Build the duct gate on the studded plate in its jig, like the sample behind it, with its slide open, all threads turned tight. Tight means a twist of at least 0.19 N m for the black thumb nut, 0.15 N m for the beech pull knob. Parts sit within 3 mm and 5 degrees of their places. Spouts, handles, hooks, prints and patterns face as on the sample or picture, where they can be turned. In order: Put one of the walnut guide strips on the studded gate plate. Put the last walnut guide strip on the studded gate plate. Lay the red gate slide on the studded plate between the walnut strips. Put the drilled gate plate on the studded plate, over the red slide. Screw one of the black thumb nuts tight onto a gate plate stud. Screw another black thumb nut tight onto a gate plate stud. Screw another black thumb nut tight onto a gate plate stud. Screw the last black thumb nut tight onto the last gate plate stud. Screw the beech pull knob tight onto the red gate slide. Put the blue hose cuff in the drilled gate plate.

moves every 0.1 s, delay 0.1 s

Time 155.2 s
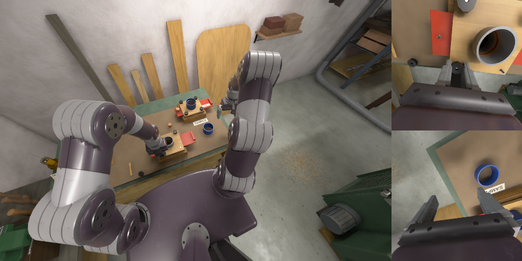C557 R546657376500600500401500485094e539550327 L451671319500600500597500526026e448552287

hold
hold
L499499499500482500510
L499499499500462500509
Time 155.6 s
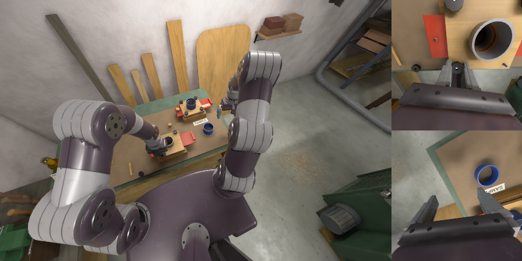C557 R546657376500600500401500485094e539550328 L451671319500600500598500517026e448552287

L500500499500447500500
L500500498500441501500
L499499498500438501500
L499499498500438500500
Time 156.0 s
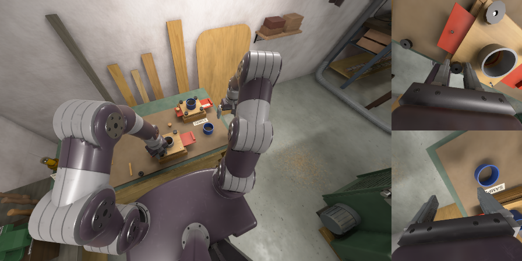C557 R546657376500600500401500485094e539550327 L451671319500600500566500575035e448552287

L500499499500438500500
L500500499500438500500
L500500499500437500500
L499499499500437500500
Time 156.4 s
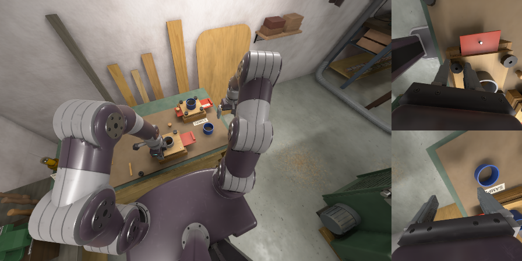C557 R546657376500600500401500485094e539550327 L451671319500600499483500599035e448552287

L499499499500438500500
L499499499500439500500
L500500498500444500500
L500499498500452500500
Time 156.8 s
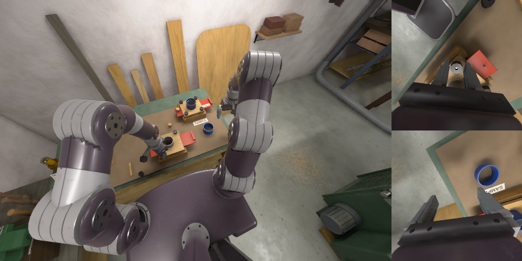C557 R546657376500600500401500485094e539550327 L451671319500600499413500549035e448552287

L500499499500472500500
L499499499500489500500
hold
hold
